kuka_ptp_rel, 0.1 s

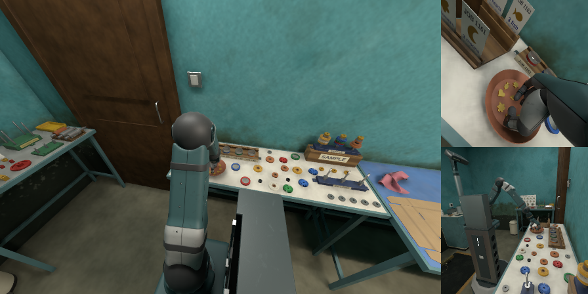R joints 86 28 116 7 0, 112 -508 810, -1 15 -99, 7 -99 -15, 8, tips 18 31 106, 17 64 109, 6 43 74. Torso joints 534. Base. Head -79 39. Camera -44 89 1497, 14 -76 -63, -98 -19 0

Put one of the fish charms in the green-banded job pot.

PTP_REL {A1 0.14, A2 -0.48, A3 0.33, A4 -1.12, A5 -0.13}
GRIP(8.0)
